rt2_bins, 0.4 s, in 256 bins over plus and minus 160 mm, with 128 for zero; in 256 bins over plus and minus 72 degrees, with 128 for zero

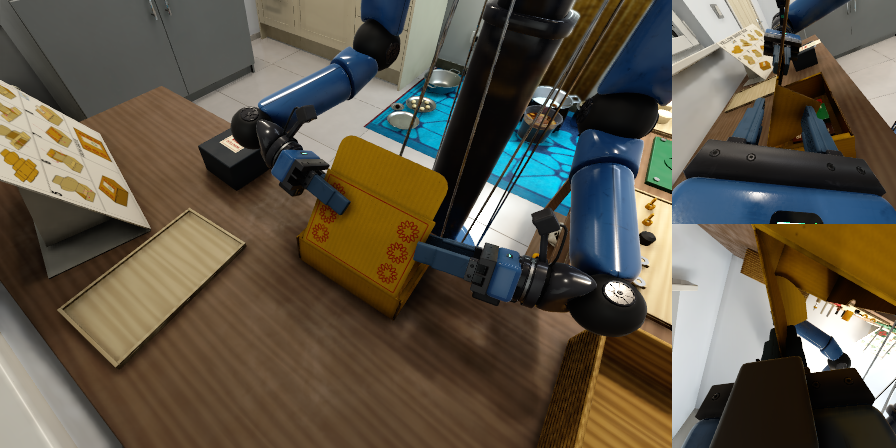R 435 -74 913, 6 98 -21, -82 -7 -57, 11. L 424 81 906, 13 -98 -17, -82 -1 -57, 52. Base. Camera 736 127 1308, -51 -36 -78, -60 80 2

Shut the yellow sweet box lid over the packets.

0 116 128 116 129 106 128 254 117 128 116 128 106 128 115 128 128 128
